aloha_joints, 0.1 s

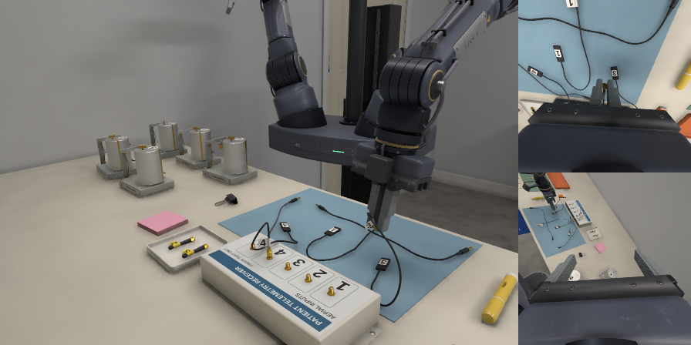R joints -20 -24 -8 107 1 52 121, 388 -204 471, 68 43 -59, 71 -58 40, 110. L joints 35 45 28 83 -41 52 -2, 547 337 71, 12 -11 -99, 18 98 -8, 8. Torso joints 521. Camera 1085 553 346, -72 -62 -32, -65 76 -4
[0.610, 0.779, 0.494, 1.453, -0.710, 0.905, -0.042, 0.07, -0.352, -0.414, -0.137, 1.859, 0.009, 0.906, 2.115, 1.00, 0.521]

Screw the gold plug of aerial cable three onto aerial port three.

[0.657, 0.768, 0.544, 1.526, -0.747, 0.672, -0.117, 0.00, -0.352, -0.414, -0.137, 1.860, 0.009, 0.905, 2.116, 1.00, 0.521]
